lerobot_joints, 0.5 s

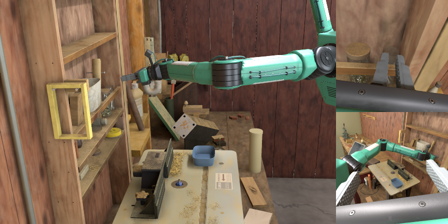R joints 76 13 -13 97 -59 85 -27, 464 -50 1011, -36 93 -9, 90 37 22, 110. L joints -28 93 21 88 11 -44 -91, 612 826 684, 68 71 -19, 72 -69 0, 13. Torso joints 835. Camera -903 1416 1069, 84 -44 -32, -48 -88 -5
{"right_j1.pos": 76.2, "right_j2.pos": 13.0, "right_j3.pos": -13.5, "right_j4.pos": 97.2, "right_j5.pos": -58.6, "right_j6.pos": 84.8, "right_j7.pos": -27.1, "right_grip.pos": 100, "left_j1.pos": -28.0, "left_j2.pos": 92.9, "left_j3.pos": 20.9, "left_j4.pos": 87.8, "left_j5.pos": 11.2, "left_j6.pos": -44.5, "left_j7.pos": -91.2, "left_grip.pos": 12, "t1.pos": 834.9}

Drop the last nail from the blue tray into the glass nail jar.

{"right_j1.pos": 76.3, "right_j2.pos": 12.9, "right_j3.pos": -13.5, "right_j4.pos": 97.0, "right_j5.pos": -58.7, "right_j6.pos": 84.9, "right_j7.pos": -27.2, "right_grip.pos": 100, "left_j1.pos": -24.2, "left_j2.pos": 76.6, "left_j3.pos": 35.9, "left_j4.pos": 104.2, "left_j5.pos": 20.5, "left_j6.pos": -60.1, "left_j7.pos": -118.0, "left_grip.pos": 55, "t1.pos": 834.4}
